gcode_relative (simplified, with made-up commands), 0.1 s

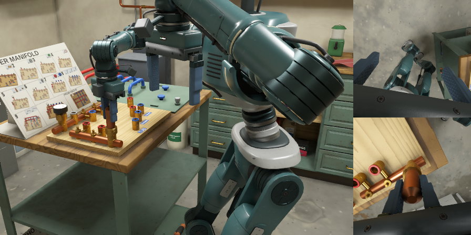R 430 -63 987, 0 0 -100, -64 77 0, 28. L 270 309 1186, 0 1 -100, 58 -82 0, 110. Base. Camera 340 953 1399, -11 -92 -39, -99 12 0

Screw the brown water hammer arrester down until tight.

T1 G91 G1 X0.0 Y0.0 Z0.0 A0.0 B0.0 C-12.0 S23.3
